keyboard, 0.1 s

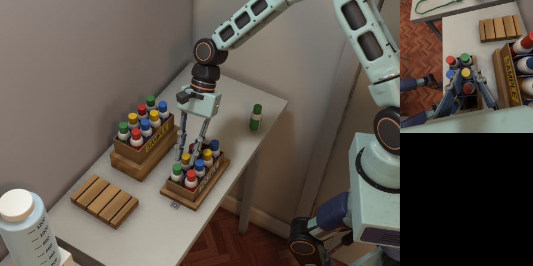R -7 1051 883, -20 85 -49, -92 1 39, 27. Camera 1153, 2 74 68, 100 -3 0

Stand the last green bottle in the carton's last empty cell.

> r13
